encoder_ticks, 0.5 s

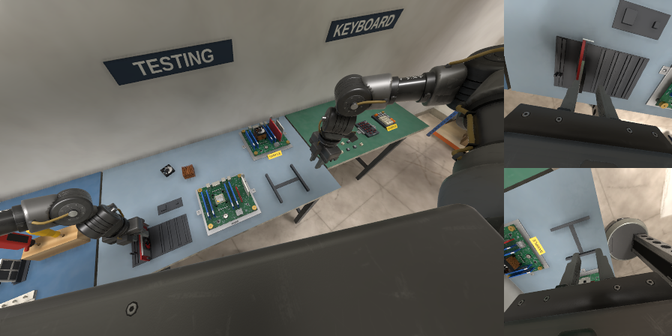R joints 97 50 -115 117 -71 -5 58, 441 -338 269, 0 0 -100, -99 -13 0, 28. L joints 68 60 -112 115 -55 -26 -30, 341 388 115, 0 0 -100, 20 -98 0, 32. Torso joints 930. Base. Camera 118 -13 813, 53 -11 -84, -20 -98 0
3147,2616,745,3381,1245,1994,2709,28,2822,2733,773,3356,1421,1748,1707,32,930,0,0,2048

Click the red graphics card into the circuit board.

3147,2616,744,3381,1245,1994,2709,28,2802,2758,772,3333,1454,1752,1654,32,930,0,0,2048
